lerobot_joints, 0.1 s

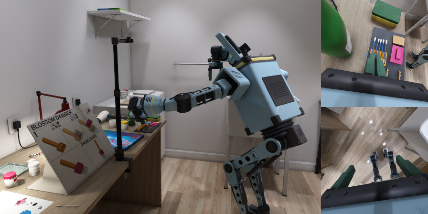R joints 142 4 -71 99 -67 106 -79, 363 43 298, 0 0 -100, 0 -100 0, 110. L joints 68 72 -27 48 116 -87 -91, 487 636 34, 37 -56 -74, -83 -56 1, 3. Torso joints 309. Base. Camera -956 1633 556, 76 -61 -23, -62 -78 -1
{"right_j1.pos": 142.2, "right_j2.pos": 4.4, "right_j3.pos": -71.0, "right_j4.pos": 99.2, "right_j5.pos": -67.3, "right_j6.pos": 105.9, "right_j7.pos": -78.7, "right_grip.pos": 100, "left_j1.pos": 68.2, "left_j2.pos": 72.2, "left_j3.pos": -27.3, "left_j4.pos": 47.9, "left_j5.pos": 115.6, "left_j6.pos": -87.1, "left_j7.pos": -90.6, "left_grip.pos": 3, "t1.pos": 309.4, "forward.pos": 0.0, "left.pos": 0.0, "turn_left.pos": 0.0}

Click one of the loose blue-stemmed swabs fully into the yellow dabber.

{"right_j1.pos": 142.2, "right_j2.pos": 4.4, "right_j3.pos": -71.0, "right_j4.pos": 99.2, "right_j5.pos": -67.3, "right_j6.pos": 105.9, "right_j7.pos": -78.7, "right_grip.pos": 100, "left_j1.pos": 68.5, "left_j2.pos": 72.9, "left_j3.pos": -27.0, "left_j4.pos": 48.7, "left_j5.pos": 115.6, "left_j6.pos": -87.6, "left_j7.pos": -89.6, "left_grip.pos": 0, "t1.pos": 309.4, "forward.pos": 0.0, "left.pos": 0.1, "turn_left.pos": 0.0}
